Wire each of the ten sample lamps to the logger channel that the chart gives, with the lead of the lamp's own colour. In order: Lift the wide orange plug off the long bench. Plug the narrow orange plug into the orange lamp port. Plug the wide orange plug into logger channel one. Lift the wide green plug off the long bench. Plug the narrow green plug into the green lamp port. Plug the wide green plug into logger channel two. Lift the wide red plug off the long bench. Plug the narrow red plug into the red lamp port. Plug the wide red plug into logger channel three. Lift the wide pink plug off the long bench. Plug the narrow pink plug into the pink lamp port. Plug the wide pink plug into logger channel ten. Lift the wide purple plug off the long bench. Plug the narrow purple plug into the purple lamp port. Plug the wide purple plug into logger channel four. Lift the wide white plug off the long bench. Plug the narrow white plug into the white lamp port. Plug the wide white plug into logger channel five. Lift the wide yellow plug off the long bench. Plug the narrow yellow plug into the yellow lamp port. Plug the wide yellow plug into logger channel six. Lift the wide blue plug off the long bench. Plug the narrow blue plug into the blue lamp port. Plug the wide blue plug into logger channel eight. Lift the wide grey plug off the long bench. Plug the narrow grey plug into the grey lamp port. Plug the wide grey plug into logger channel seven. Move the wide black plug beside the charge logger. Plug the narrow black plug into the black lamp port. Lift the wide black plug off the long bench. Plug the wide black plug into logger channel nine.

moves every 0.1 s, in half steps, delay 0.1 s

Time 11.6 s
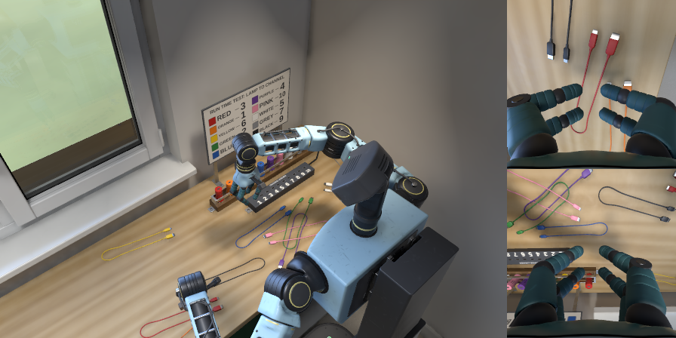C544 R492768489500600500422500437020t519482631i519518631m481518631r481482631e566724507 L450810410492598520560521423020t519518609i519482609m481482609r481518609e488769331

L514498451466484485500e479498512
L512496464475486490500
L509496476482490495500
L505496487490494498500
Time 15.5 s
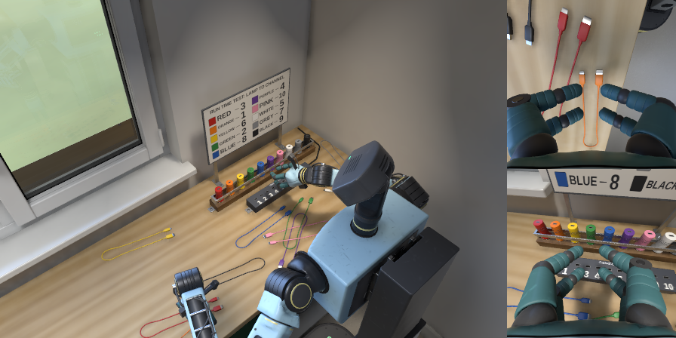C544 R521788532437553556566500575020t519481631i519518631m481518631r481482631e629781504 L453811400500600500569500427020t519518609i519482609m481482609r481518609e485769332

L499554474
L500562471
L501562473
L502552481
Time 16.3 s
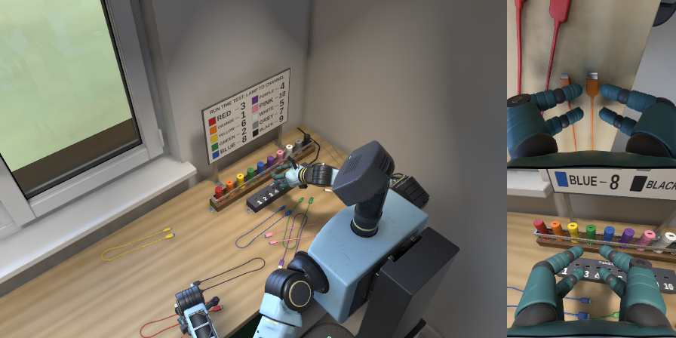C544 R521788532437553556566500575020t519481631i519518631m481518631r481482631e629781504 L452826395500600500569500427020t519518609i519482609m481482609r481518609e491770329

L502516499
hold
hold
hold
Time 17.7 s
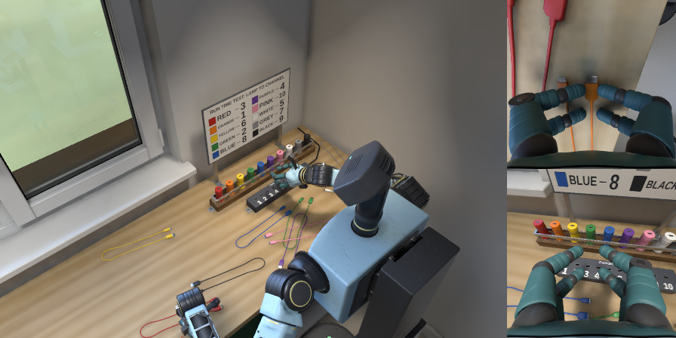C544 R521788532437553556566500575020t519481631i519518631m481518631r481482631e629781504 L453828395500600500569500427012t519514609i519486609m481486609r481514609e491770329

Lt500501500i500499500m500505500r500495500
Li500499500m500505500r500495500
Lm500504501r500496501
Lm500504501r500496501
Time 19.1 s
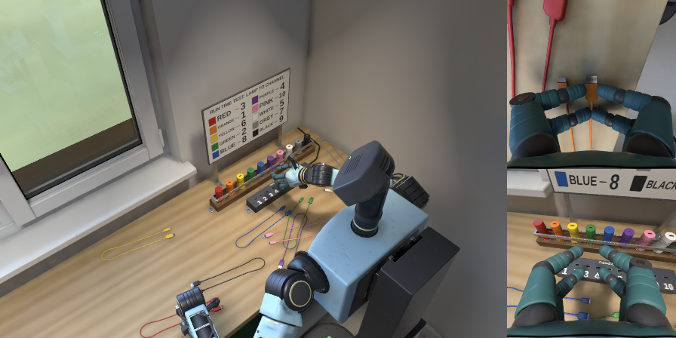C544 R521788532437553556566500575020t519481631i519518631m481518631r481482631e629781504 L452828395500600500569500427011t519513608i519487608m481493609r481506609e491770329

L503462501
L502470499
L502480499
hold
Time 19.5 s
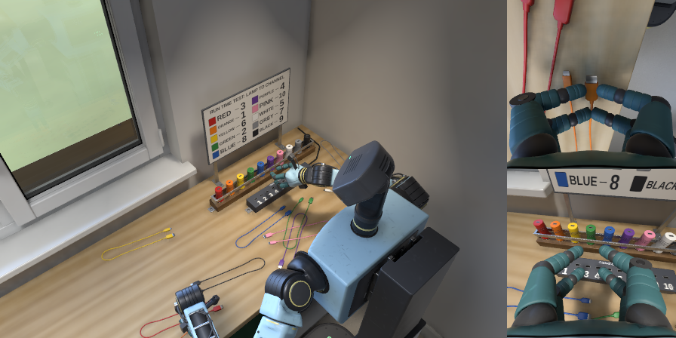C544 R521788532437553556566500575020t519481631i519518631m481518631r481482631e629781504 L453822395500600500569500428011t519513608i519487608m481493609r481507609e491769329

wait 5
L500500500
hold
hold
hold
L502496499502500499500
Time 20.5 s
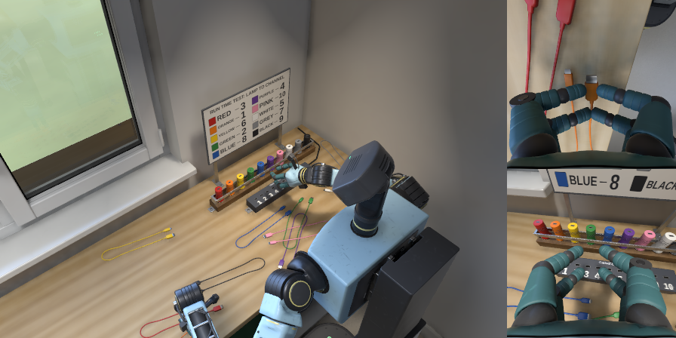C544 R521788532437553556566500575020t519481631i519518631m481518631r481482631e629781504 L452821395500600500569500427011t519513608i519487608m481493609r481507609e491769329

L502492499503500496500
L503484501506500495500
L504476503509500491500
L504464505514500487500
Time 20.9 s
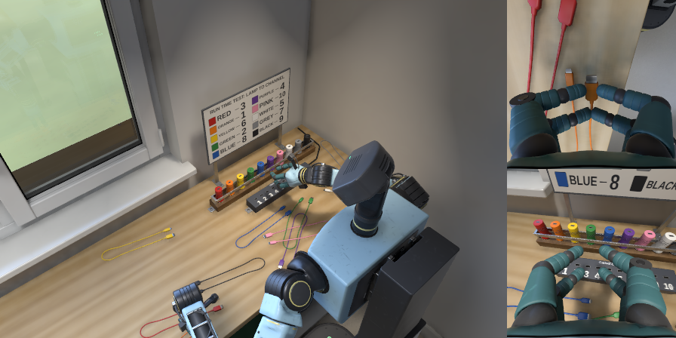C544 R521788532437553556566500575020t519481631i519518631m481518631r481482631e629781504 L452820395502600502569500428011t519513608i519487608m481493609r481507609e491770329

L507454506516500482500
L505442506522500476500e500506504
L506434508527500472500e494496501
L507422510531500468500e486480493
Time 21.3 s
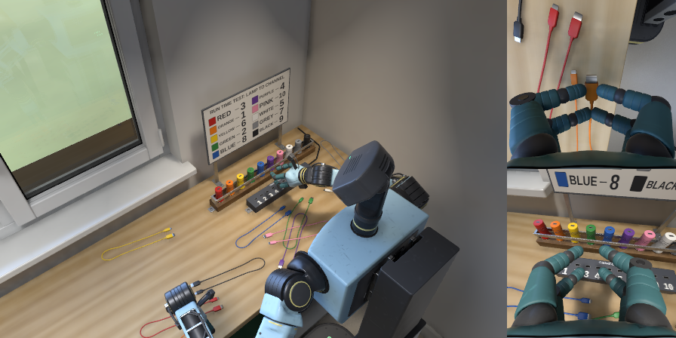C544 R521788532437553556566500575020t519481631i519518631m481518631r481482631e629781504 L453813396512599511569500428011t519513608i519487608m481493609r481507609e492771330

L510410511534500464500e480468490
L510396513537500461500e473470495
L510382513539502457500e471464494
L510366515543502455500e467468500
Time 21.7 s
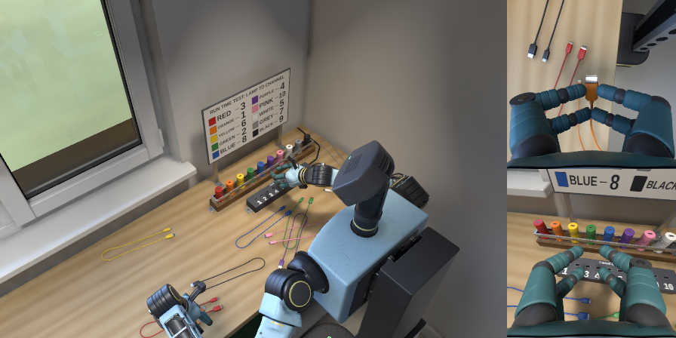C544 R521788532437553556566500575020t519481631i519518631m481518631r481482631e629780504 L455799399530591528569500428011t519513608i519487608m481493609r481506609e489767329

L510352517544502453500e462458500
L511340519546504452500e461462505
L512332521544504453500e457466512
L512326521542506453500e453468518
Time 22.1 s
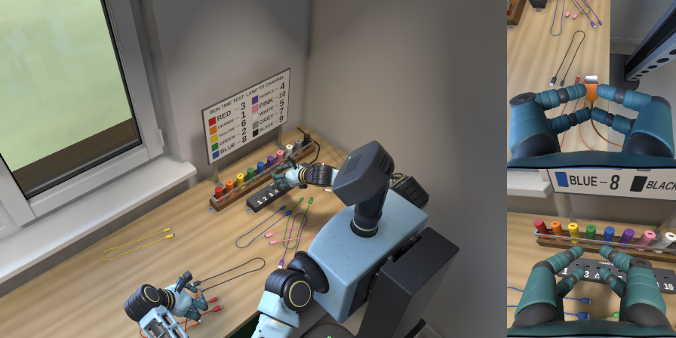C544 R521788532437553556566500575020t519481631i519518631m481518631r481482631e629781504 L457776402551572547568500427011t519513608i519487608m481493609r481506609e484762329

L515322522539508455500e450466521
L516318524537510456500
L519314526534510460500
L522314532530512461500
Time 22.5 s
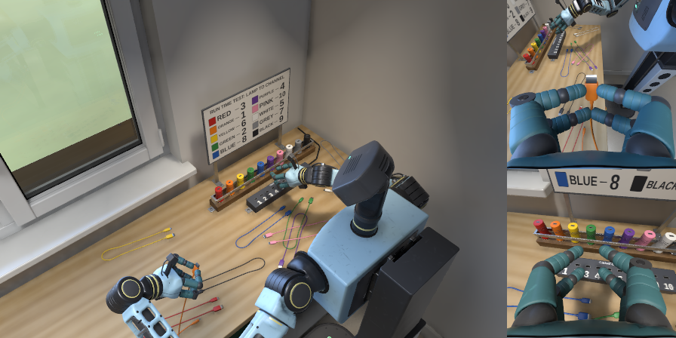C544 R520788532437553556566500575020t519481631i519518631m481518631r481482631e629781504 L459748405567548557565499424011t519513608i519487608m481493609r481506609e476756332

L523322535528514465500
L526348536521512470500
L526376536518510476500e458470538
L525400535515508480500e461500547
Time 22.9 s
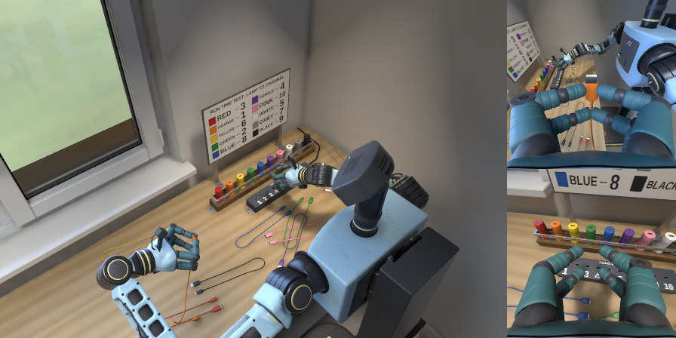C544 R520788532437553556566500575020t519481631i519518631m481518631r481482631e629781504 L462721411578528557559499419011t519513608i519487608m481493609r481506609e468748336

L528408540514508482500e455514563
L531406552514508482500e453514573
L542402564512510483500e452504580
L551404580511510481500e451500592
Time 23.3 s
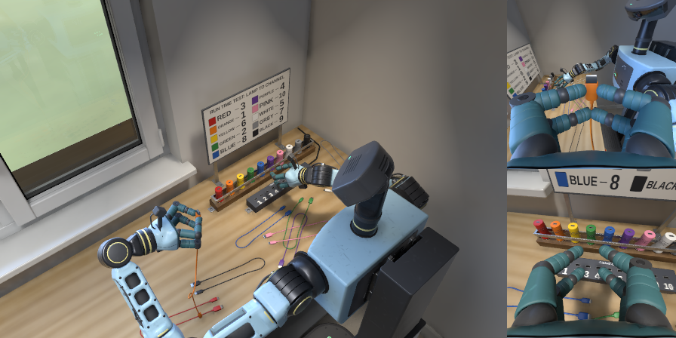C544 R520788532437553556567500575020t519481631i519518631m481518631r481482631e629781504 L466706417582516554555500417011t519513608i519487608m481494609r481506609e462747345

L562408593512510483500e450508614
L568420607510510484500e454522641
L575430617509508487500e462526664
L582448627507506488500e478528674
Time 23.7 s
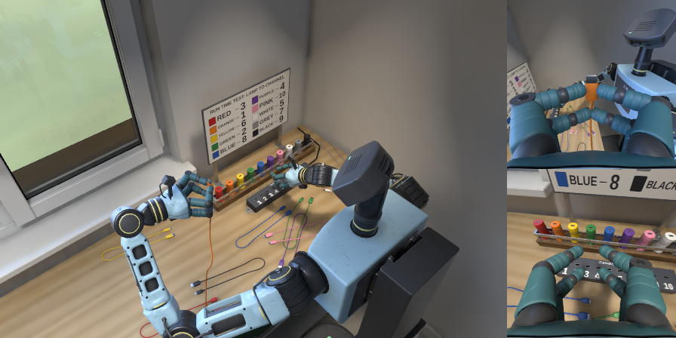C544 R521788532437553556567500575020t519481631i519518631m481518631r481482631e629781504 L475692431587506549550500413011t519513608i519487608m481494609r481506609e454748361

L586462630506504490500e494522660
L585482628
L580496622
L573512612
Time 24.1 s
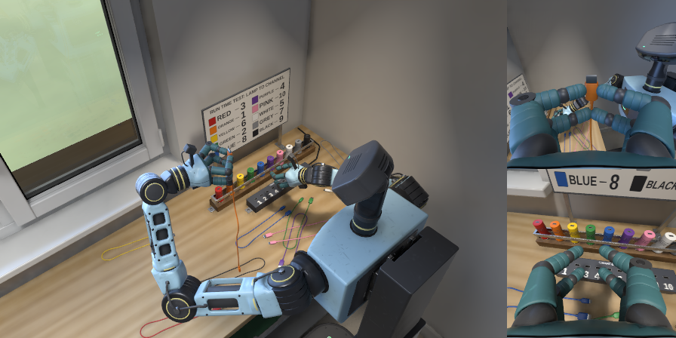C544 R521788533437553556567500575020t519481631i519518631m481518631r481482631e629781504 L487686451589501546546500411011t519513608i519487608m481494609r481506609e452751386

L560520600
L545526585
L529528570
L512530554
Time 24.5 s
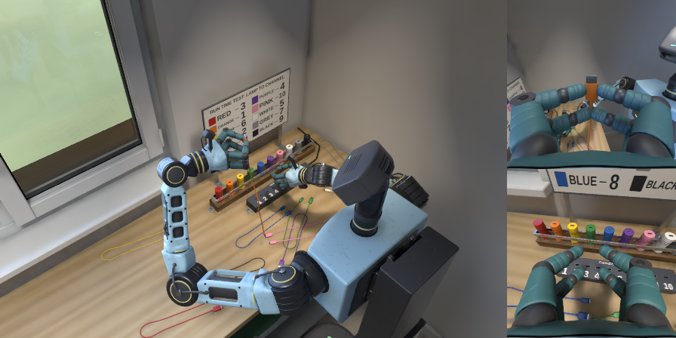C544 R521788532437553556567500575020t519481631i519518631m481518631r481482631e629781504 L496689466589500546546500411011t519513608i519487608m481494609r481506609e454752397

L497530537
L480532518500500500500
L463532502
L446534484
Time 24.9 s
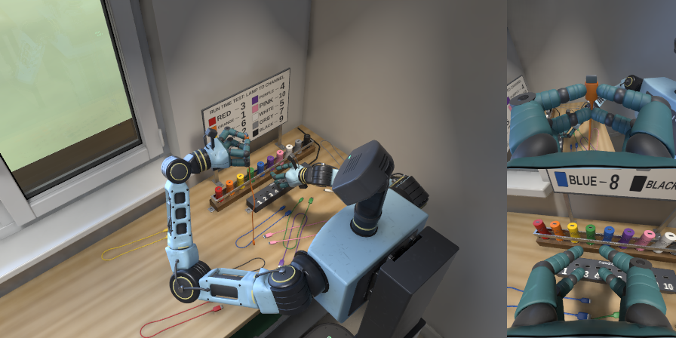C544 R521788532437553556566500575020t519481631i519518631m481518631r481482631e629781504 L496694472588500547547500412011t519513608i519487608m481494609r481506609e455754400

R502500495500498500500 L433534470
R501502484499490498500 L421534460
R501506469500476496500 L416532453
R499514441498454492500 L415530452
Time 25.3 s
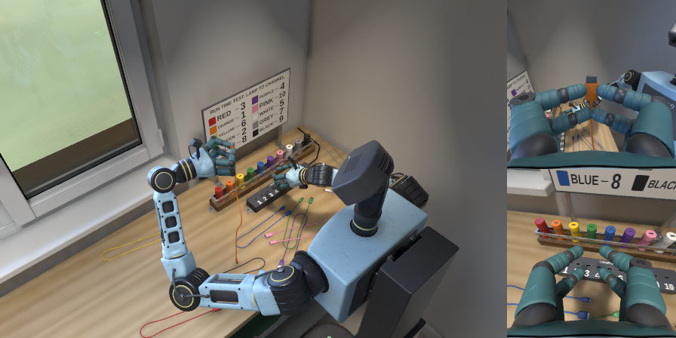C544 R521789531436554555565500576020t519481631i519518631m481518631r481482631e629780504 L485700468588500547547500412011t519513608i519487608m481494609r481506609e455757396

R498522417498434487500 L417526451
R499526394498418486500 L422524453e494494468
R498530384497410484500 L428522456
R498530379496404482500 L435520460
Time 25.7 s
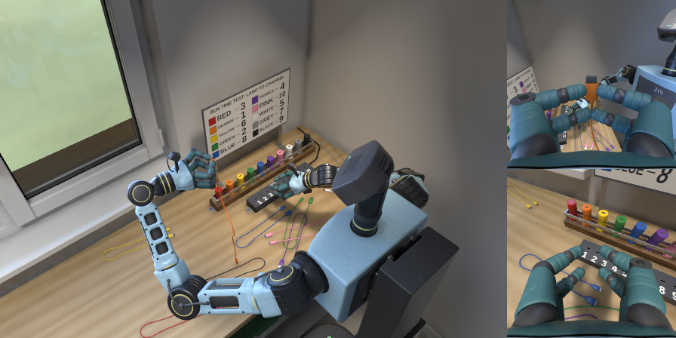C544 R520792518425559530535496594020t519481631i519518631m481518631r481482631e635776505 L471704461588500547547500412011t519513608i519487608m481494609r481506609e454758391

R498530379496404482500 L442518466
R498530379496404482500 L451518470
R495532383497408484500 L460516477
R487534393498422486500 L471516481
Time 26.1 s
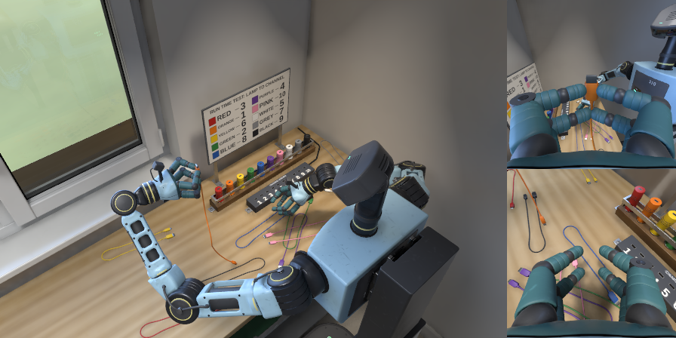C544 R519798499426567491485497599020t519481631i519518631m481518631r481482631e636770509 L462707456588500547547500412011t519513608i519487608m481494609r481506609e453757388

R477538409497438488500 L480514485
R465540430 L489512490
R458542449498480496500 L495510494
R462534467e449522495
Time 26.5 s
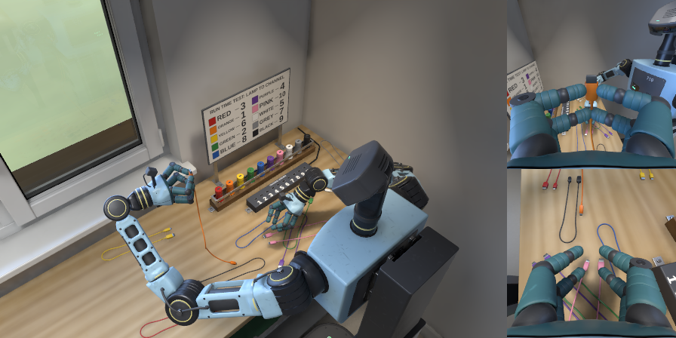C544 R515804485437571468455500589020t519481631i519518631m481518631r481482631e627773511 L458710454588500547547500412011t519513608i519487608m481494609r481506609e453757387

R472526478 L502504499
R483514488
R493506494
R499502498500500500500
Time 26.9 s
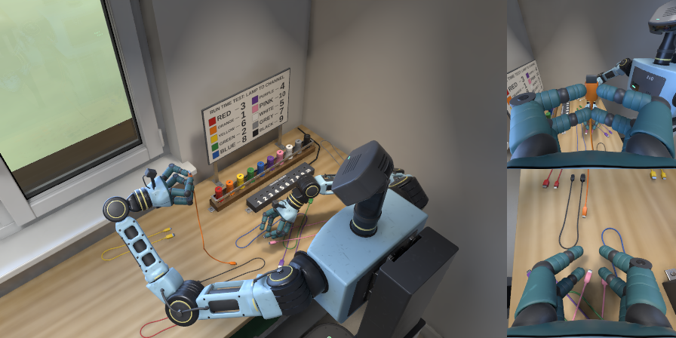C544 R510808481437571467453500588020t519481631i519518631m481518631r481482631e620776510 L458710454588500547547500412011t519513608i519487608m481494609r481506609e453757386

hold
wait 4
L505498497
hold
hold
